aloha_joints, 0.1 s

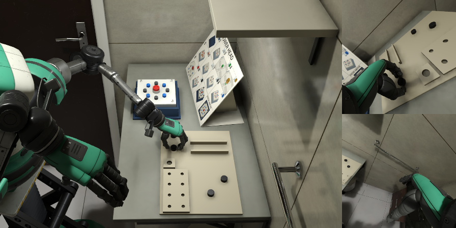R joints 128 50 -61 85 -95 115 -146, 439 -272 547, 0 0 -100, 100 0 0, 96, tips 15 -12 123, 21 106 124, 4 106 125, -13 107 122, -28 104 102. L joints 40 72 -51 117 37 -62 61, 493 314 27, 2 1 -100, -98 -20 -2, 33, tips 15 -23 125, 23 -71 126, 6 -72 125, -10 -40 66, -22 -39 60. Torso joints 268. Base. Camera 665 -671 1154, -13 71 -69, 98 19 1
[0.696, 1.261, -0.884, 2.034, 0.640, -1.083, 1.071, 0.35, 0.015, -0.023, 0.125, 0.023, -0.071, 0.126, 0.006, -0.072, 0.125, -0.010, -0.040, 0.066, -0.022, -0.039, 0.060, 2.238, 0.867, -1.061, 1.487, -1.663, 2.014, -2.556, 1.00, 0.015, -0.012, 0.123, 0.021, 0.106, 0.124, 0.004, 0.106, 0.125, -0.013, 0.107, 0.122, -0.028, 0.104, 0.102, 0.268, 0.000, 0.000, 0.000]

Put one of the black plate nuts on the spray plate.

[0.692, 1.261, -0.886, 2.032, 0.635, -1.078, 1.073, 0.35, 0.015, -0.023, 0.125, 0.023, -0.071, 0.126, 0.006, -0.071, 0.126, -0.010, -0.040, 0.066, -0.021, -0.039, 0.060, 2.238, 0.867, -1.061, 1.487, -1.663, 2.014, -2.556, 1.00, 0.015, -0.012, 0.123, 0.021, 0.106, 0.124, 0.004, 0.106, 0.125, -0.013, 0.107, 0.122, -0.028, 0.104, 0.102, 0.268, 0.000, 0.000, 0.000]
